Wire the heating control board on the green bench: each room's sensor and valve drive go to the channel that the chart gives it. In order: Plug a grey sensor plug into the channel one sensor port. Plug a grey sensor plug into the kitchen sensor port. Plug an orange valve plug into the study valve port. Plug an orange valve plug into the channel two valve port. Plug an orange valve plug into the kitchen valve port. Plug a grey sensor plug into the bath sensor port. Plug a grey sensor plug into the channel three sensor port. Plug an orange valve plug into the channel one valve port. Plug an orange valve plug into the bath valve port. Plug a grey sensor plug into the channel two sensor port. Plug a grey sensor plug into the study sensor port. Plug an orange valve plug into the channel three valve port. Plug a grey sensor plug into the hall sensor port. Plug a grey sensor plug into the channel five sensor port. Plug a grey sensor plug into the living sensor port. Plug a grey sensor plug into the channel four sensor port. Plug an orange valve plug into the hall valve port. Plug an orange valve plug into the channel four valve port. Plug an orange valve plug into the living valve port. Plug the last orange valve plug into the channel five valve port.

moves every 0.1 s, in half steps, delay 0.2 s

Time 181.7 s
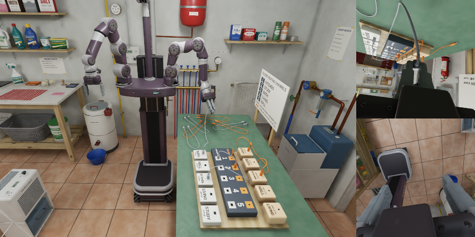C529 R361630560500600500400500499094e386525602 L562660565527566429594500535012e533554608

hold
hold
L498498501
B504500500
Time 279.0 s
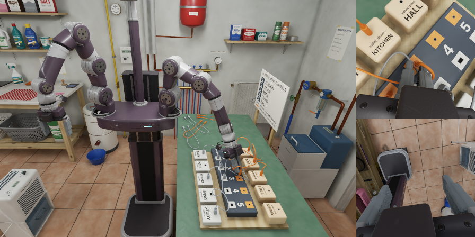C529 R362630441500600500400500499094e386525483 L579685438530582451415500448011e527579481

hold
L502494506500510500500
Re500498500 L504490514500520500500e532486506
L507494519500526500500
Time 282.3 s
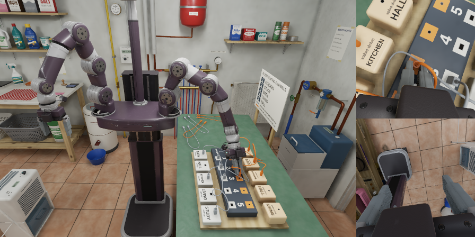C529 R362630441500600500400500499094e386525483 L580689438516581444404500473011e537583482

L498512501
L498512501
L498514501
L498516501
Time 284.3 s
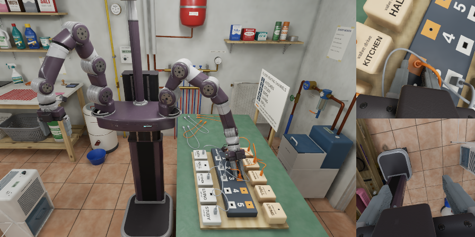C529 R362631441500600500400500499094e386525483 L580692438516581444404500473027e538585482

L490430530
L490406530
L491394523
L492394514
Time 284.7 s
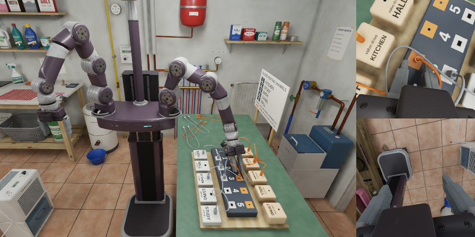C529 R362631441500600500400500499094e386525483 L579685442516581444404500473027e536578484

L496406505
L500420500
L502446499e481462503
L500474500e489486502
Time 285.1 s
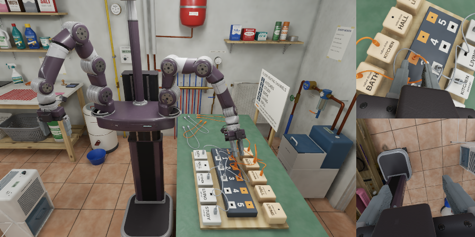C529 R361631441500600500400500499094e386525483 L578663445517581444404501473027e529560488

Le497496499
hold
hold
hold
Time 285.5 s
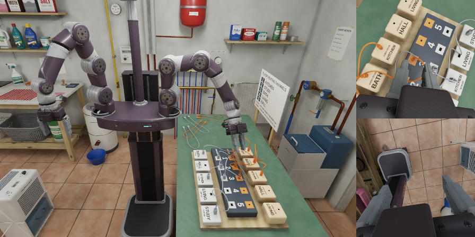C529 R362631441500600500400500499094e386525483 L578656445516581444404500473027e527555488

hold
B494500500
B482500500
B469500500
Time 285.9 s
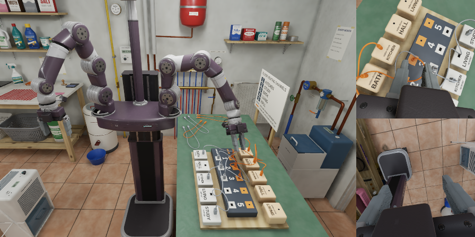C529 R362631441500600500400500499094e386525483 L578656445516581444404500473027e527555488

B458500500
B449499500
B442499500
B437500500
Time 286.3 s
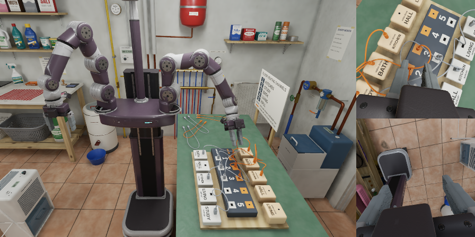C529 R362631455500600500400500499094e386525495 L578656459516581444404500473027e527555500

B434500500
B435499500
B438499501
B444500501
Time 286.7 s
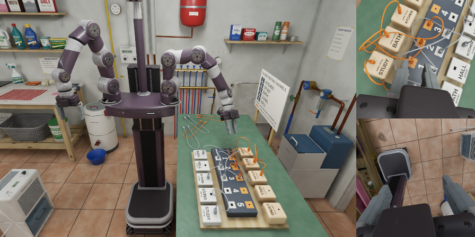C529 R361631482500600500400500499094e386525521 L578656486516581444404500473027e526555526

B453500500
B463500500
B475500500
B487500500
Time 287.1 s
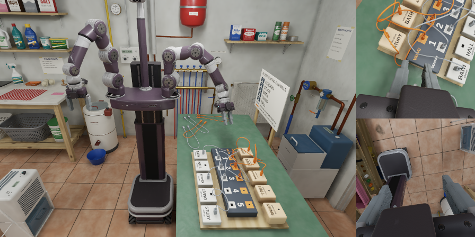C529 R361630506500600499400500499094e385525545 L577656510516581443404500473027e526555550

hold
hold
hold
hold
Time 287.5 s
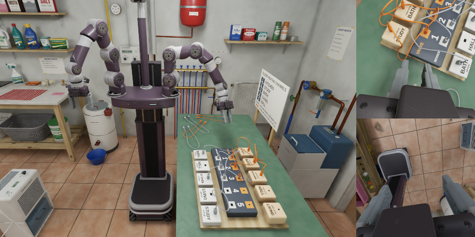C529 R361631509500600500400500499094e385525551 L577656514516581444404500473027e526555557

hold
hold
hold
hold
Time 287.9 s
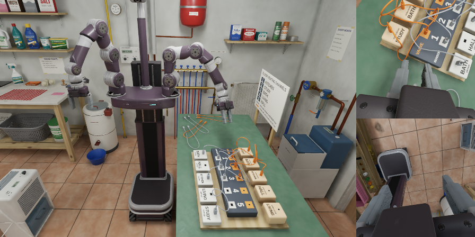C529 R361631509500600500400500499094e385525551 L577656514516581444404500473027e526555557

L476508522506494506500
L450518548512486511500
L432526571523478509500
Re500502500 L423532581534476509500e473464503
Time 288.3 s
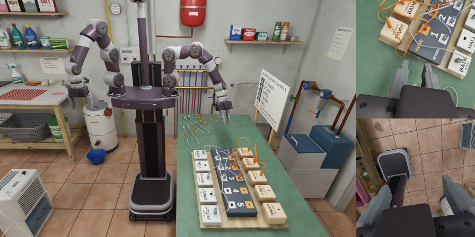C529 R361631509500600500400500499094e385525551 L576657516515582445404499472027e526555557

Re500504500 L423532584546478509500e491456489
Re501504502 L425532580555484508500e509458473
L434528575558492506500
L441524568557498509500
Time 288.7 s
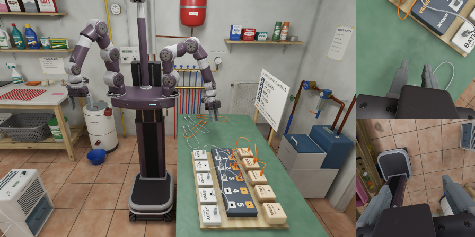C529 R361631509500600500400500499094e385525551 L561663532517593467410501456027e520548558

Re500502500 L445524563558500513500e581492423
L445524563557502516500
L442522562558504520500e541534427
L441522561555504524500e530550431
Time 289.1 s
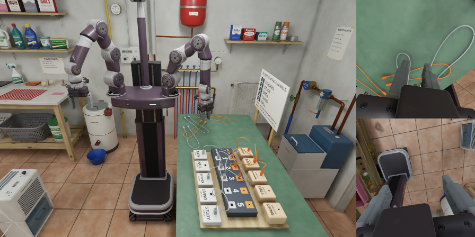C529 R361631509500600500400500499094e386526552 L548668546512599507411514456027e531542547

L440524559553500528500e531566436
Re498494497 L444528554551496529500e518544465
Re498498497 L450538548548492531500e548600444
L451550543545488533500
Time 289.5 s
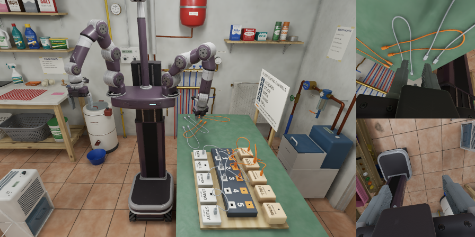C529 R361631509500600500400500499094e386526552 L537673559496589545408515464027e538552533

L461566536536488531500
L470574528528488525500
L475570520519490519500
L482560513510494512500
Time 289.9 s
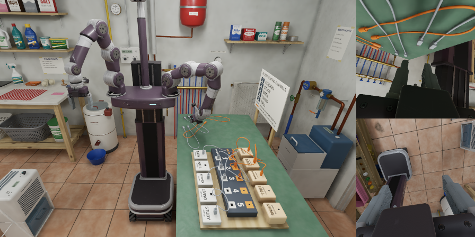C529 R361631509500600500400500499094e385525552 L527683568474568569408505460027e549575524

L490536506
hold
L500500500
hold
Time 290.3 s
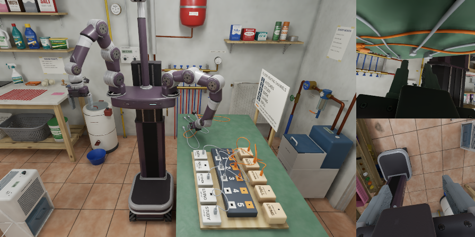C529 R361631509500600500400500499094e385526552 L524696571463557574410500456027e553594523

hold
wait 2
L501498502
hold
hold
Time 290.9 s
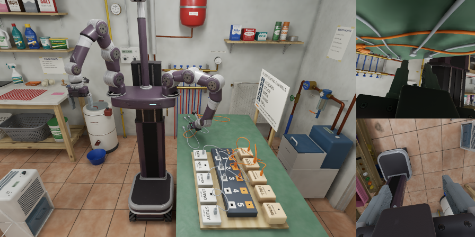C529 R361631509500600500400500499094e385526552 L524696571464558573410500456027e553594523

L498500501
hold
L494504513500502500497
L486510535500508500500
L481516545500512500500
L483518541500512500500
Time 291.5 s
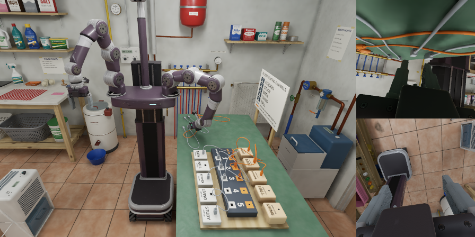C529 R361631509500600500400500499094e385525552 L524696571464558574410500456027e554595523

L487518532500508500500e508532509
L491520523500506500500e509530506
L494520513e505526504
Re500500500 L497516507
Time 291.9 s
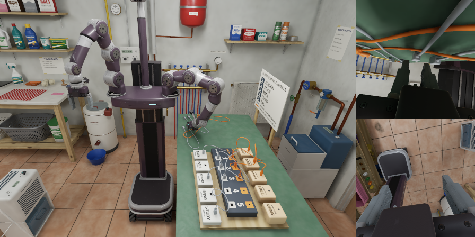C529 R361631509500600500400500499094e385525552 L521699579469557576407500463024e555601526

L498510504499500498496
hold
hold
hold
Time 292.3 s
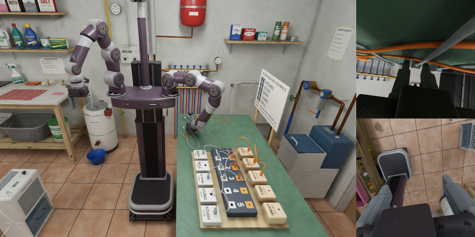C529 R361630509500600500400500499094e386525552 L520703582470557577407500464022e556605527

L500498500500500500480
hold
hold
hold
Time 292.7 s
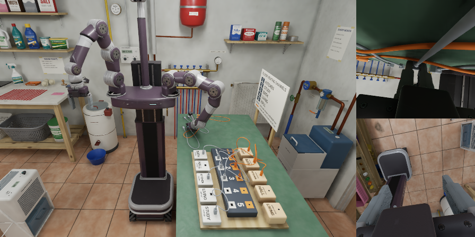C529 R361631509500600500400500499094e385526552 L520704582471557576407500464012e556605527

L501484497500502500500
L506456491499504498500
L514428482497504495500
L521408473493504493500
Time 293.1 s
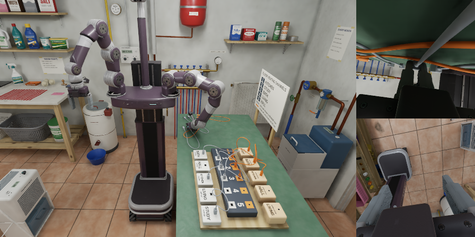C529 R361631509500600500400500499094e385526552 L521703582471558576406500465012e556604526

L526400467489504490500
L529400463487502487500
L533402458483498485500
L535404454478496481500
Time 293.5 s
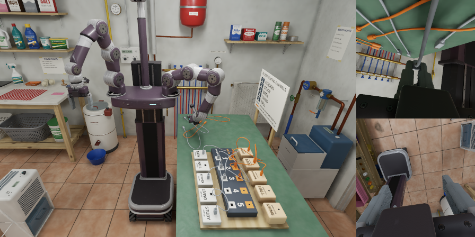C529 R361631509500600500400500499094e385526552 L525685576477564574405503468012e551581524

L538404452473492477500e419360556
Re499498498 L540406451470490474500e404374572
L545408451467488474500e397388581
L549408450463488471500e397406581
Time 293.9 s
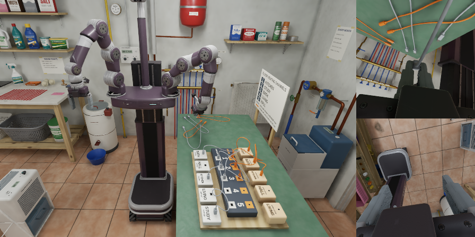C529 R361631509500600500400500499094e386526552 L531667567485575564407511466012e538551532

L555408452460488471500e395426580
L559408451459488469500e399444573
L563408451460490471500e409458562
L563408451462494470500
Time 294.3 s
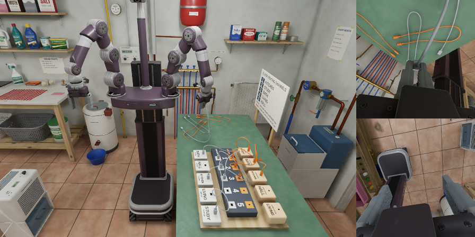C529 R361631509500600500400500499094e386526552 L542646555500592538414519453012e516531549

L565406452463496471500
L564406455464498473500
L563404458467500474500
L564402462469500473500
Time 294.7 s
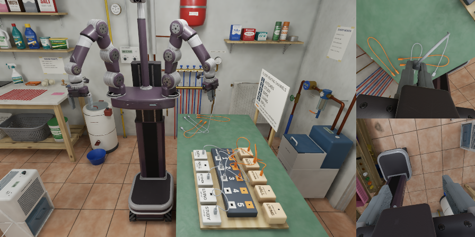C529 R361631509500600500400500499094e386526552 L555627545519598512421522443012e498524560

L565400471470500471500
L564398481472500470500
L561396492476498470500
L559394500479496471500
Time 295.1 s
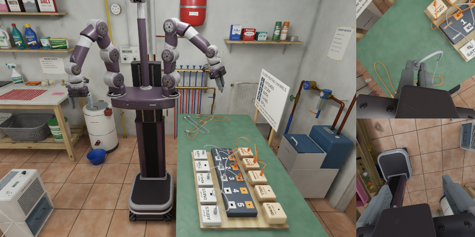C529 R361631509500600500400500499094e386526552 L569606537537592489426523437012e489523565

L560396509481496470500
L563398517483494468500
L569414527486492474500
L578444541488490481500
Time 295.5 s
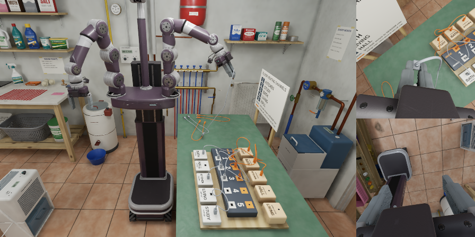C529 R361631509500600500400500499094e386526552 L582584536556579476432527432012e484523566

L567472538491490489500
L535490523
hold
hold
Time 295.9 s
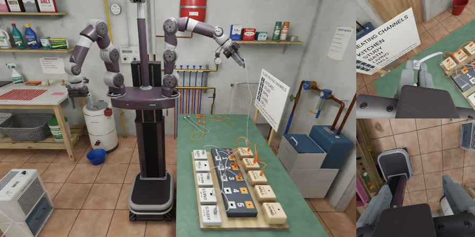C529 R361631509500600500400500499094e386526552 L597571543567568472440529425012e490523565

hold
hold
hold
L499502498
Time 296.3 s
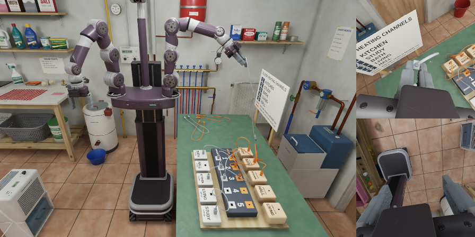C529 R361631509500600500400500499094e386526552 L598571544568568473441529425012e490523565

hold
hold
hold
hold
